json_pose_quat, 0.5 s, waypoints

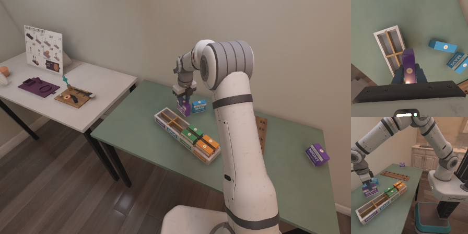R 653 215 985, 0 0 -100, 66 -75 0, 29. Base. Camera 2 162 1588, 67 10 -74, 15 -99 0
{"arm": {"position": [0.653, 0.215, 0.985], "rotation": [0.001, -0.935, -0.355, -0.001], "gripper": 0.029}, "base": [0.000, 0.000, 0.000]}

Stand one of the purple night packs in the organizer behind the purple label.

{"arm": {"position": [0.666, 0.297, 0.948], "rotation": [0.002, -0.896, -0.443, -0.003], "gripper": 0.026}, "base": [0.000, 0.000, -0.001]}
